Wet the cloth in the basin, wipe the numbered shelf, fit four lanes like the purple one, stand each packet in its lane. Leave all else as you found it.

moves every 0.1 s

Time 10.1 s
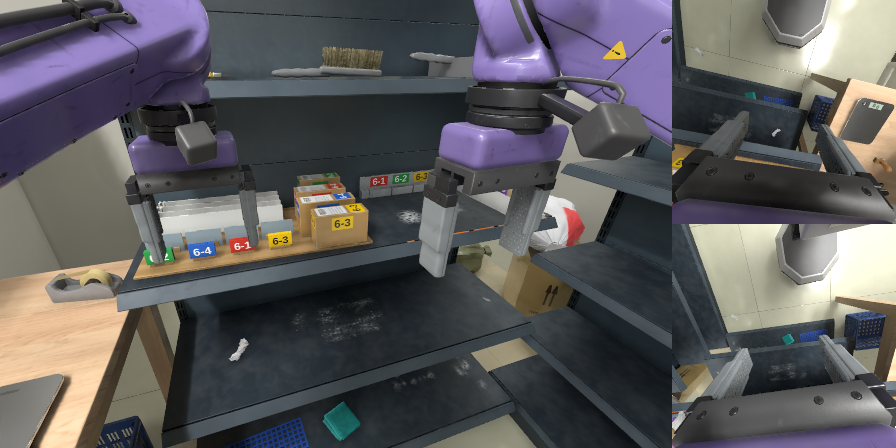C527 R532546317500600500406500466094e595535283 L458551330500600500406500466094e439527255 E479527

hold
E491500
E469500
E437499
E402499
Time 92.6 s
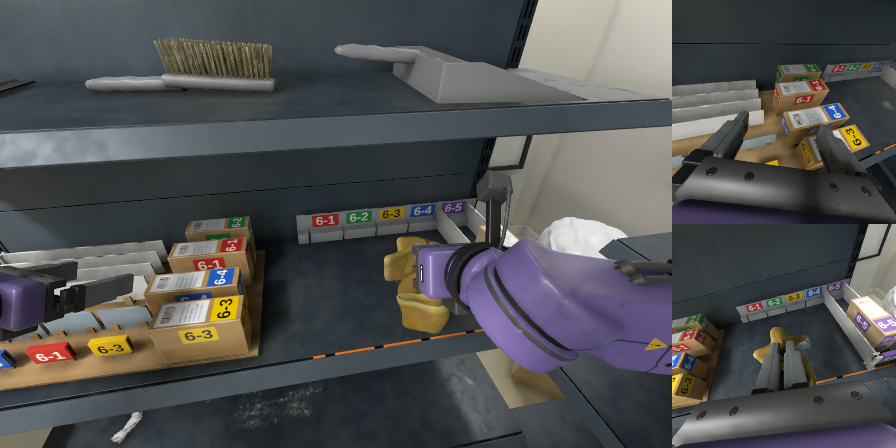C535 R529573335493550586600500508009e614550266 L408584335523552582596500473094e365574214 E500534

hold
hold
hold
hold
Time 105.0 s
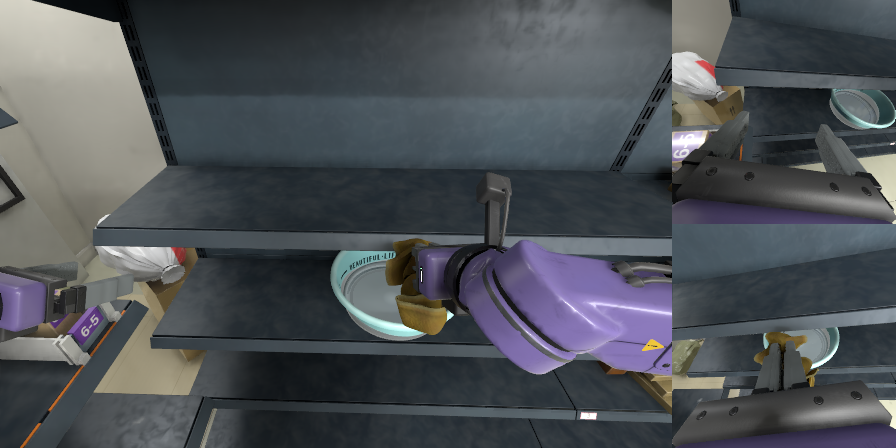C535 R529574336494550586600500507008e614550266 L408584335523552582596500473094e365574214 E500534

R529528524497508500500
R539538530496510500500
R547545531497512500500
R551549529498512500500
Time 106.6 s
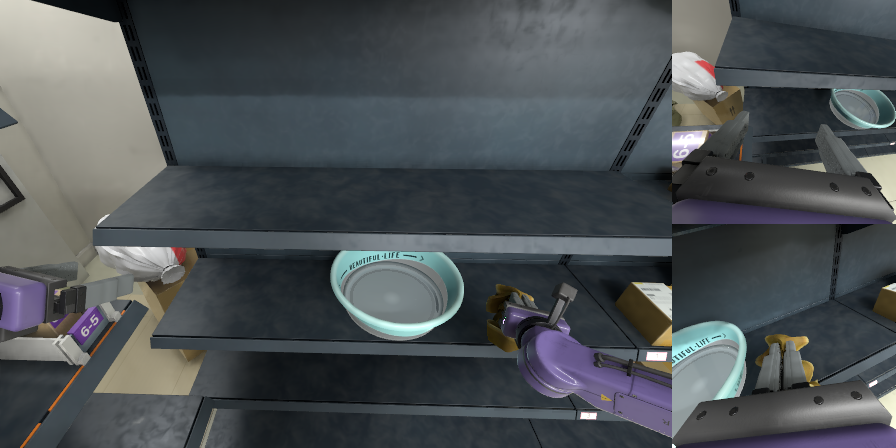C535 R597630363533536587593501464008e627579253 L408584335523552582596500473094e365574214 E500534

R562529537501511499500
R560524541499511500500
R555516543497511502500
R548509542496510502500
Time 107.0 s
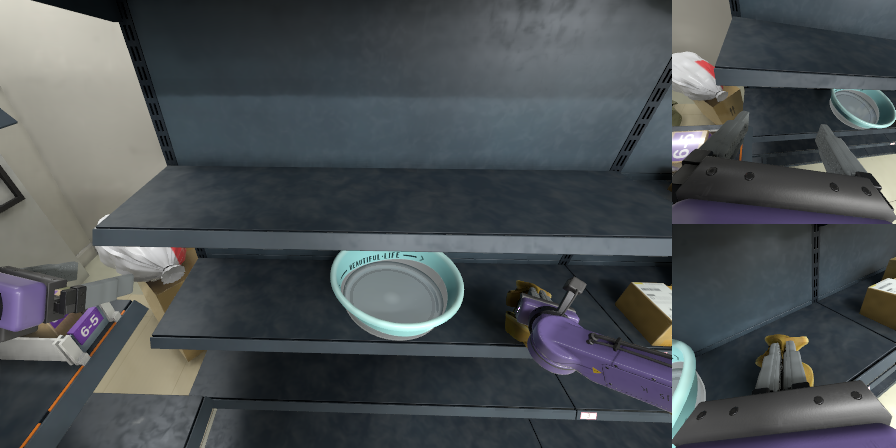C535 R616638375543536583589500454008e624579261 L408584335523552582596500473094e364574214 E500534

R538506534495508503500e488501525
R529507526493505504500e490501519
R525517517490503506500
R525527513487501508500
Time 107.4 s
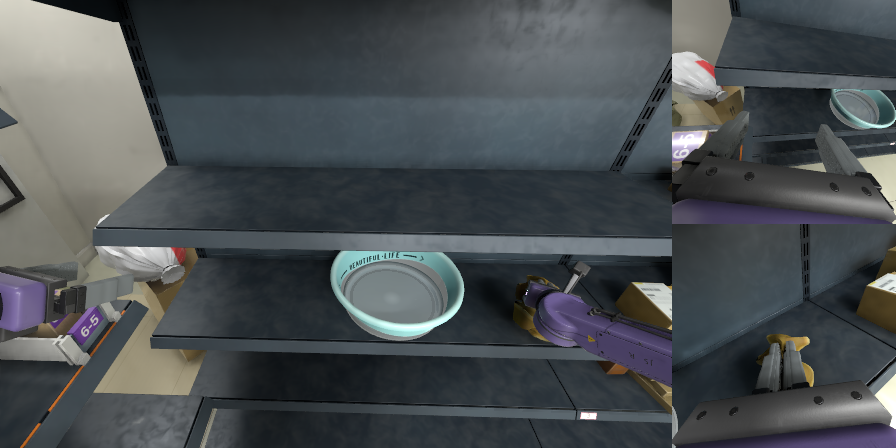C535 R626642383545545577586500450008e621579268 L408584335523552582596500473094e365574214 E500534

R528534509484501509500
R529536508483500510500
R530533505484500509500
R530529502486500509500
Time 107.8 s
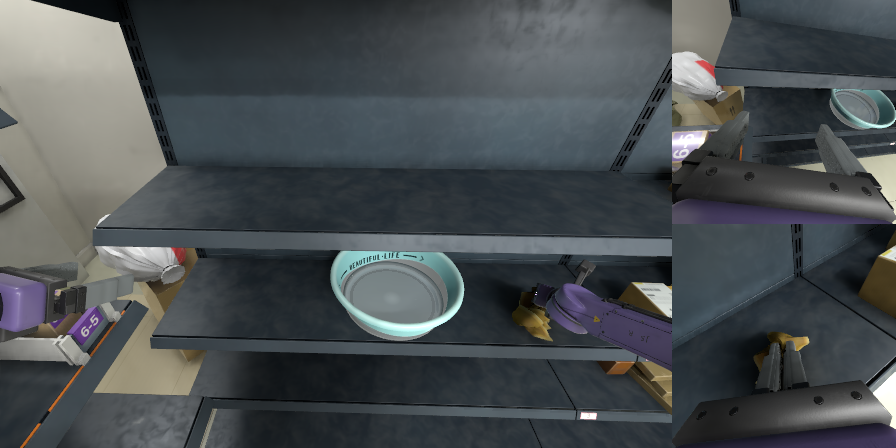C535 R635653386540562568587499450008e617580273 L408584335523552582596500473094e365574214 E500534

R528524500487501508500
R527521499488501507500
R524518498489501506500
R521515498491500505540
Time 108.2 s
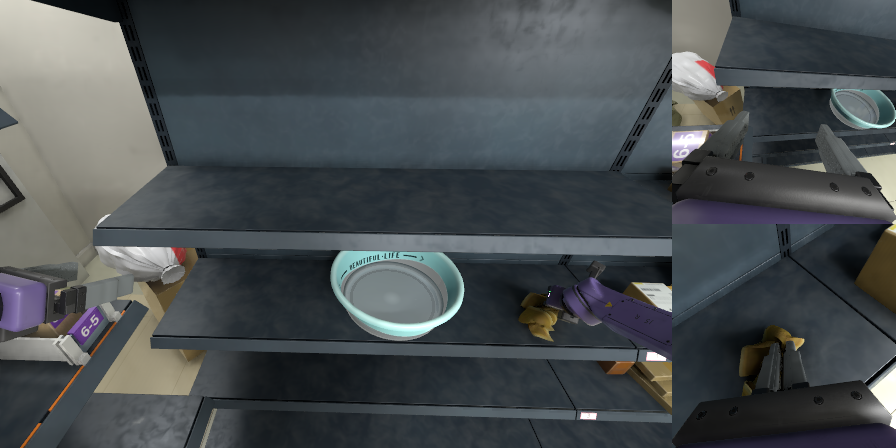C535 R644660385535573559586500450008e614582278 L408584335523552582596500473094e365574214 E500534

R514511498494500504540
R508506499497500503540
R502502500499500501523
hold
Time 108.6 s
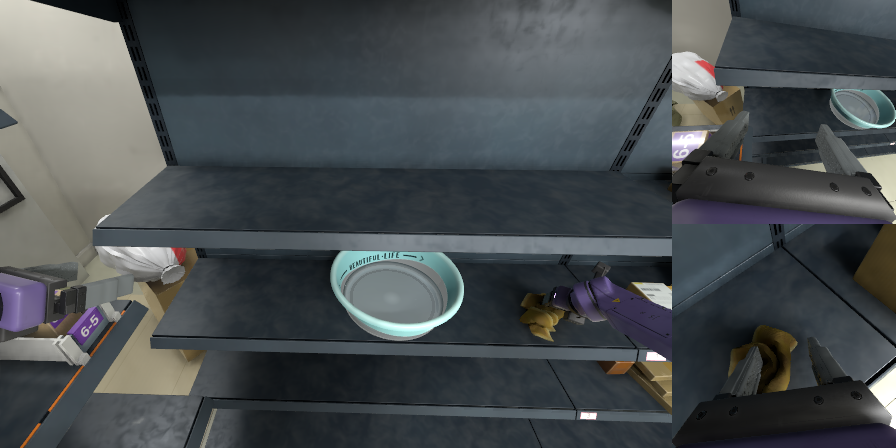C535 R647662385532576556586500450064e612585280 L408584335523552582596500473094e364574214 E500534

hold
hold
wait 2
R497492494
R494483488
